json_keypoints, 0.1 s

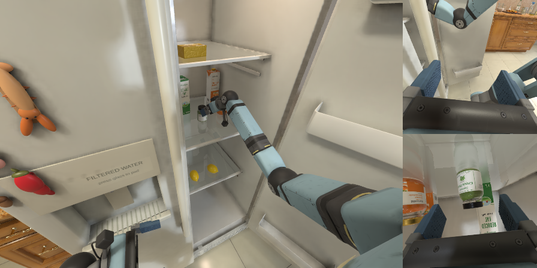R 812 -410 95, 74 17 -65, -22 98 0, 94. L 319 1 41, -13 -99 -7, -99 14 -10, 94. Camera 146 -38 503, 72 -35 -60, -43 -90 0
{"right": {"points": [723.1, -430.2, 173.3, 824.8, -465.9, 95.6, 799.7, -354.7, 95.3]}, "left": {"points": [334.8, 119.7, 49.3, 263.2, 8.7, 35.4, 375.6, -6.7, 46.4]}}

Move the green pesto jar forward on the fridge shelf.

{"right": {"points": [727.3, -428.7, 170.8, 828.9, -464.5, 93.0, 803.9, -353.3, 92.7]}, "left": {"points": [335.0, 119.6, 49.3, 263.3, 8.6, 35.4, 375.7, -6.8, 46.4]}}
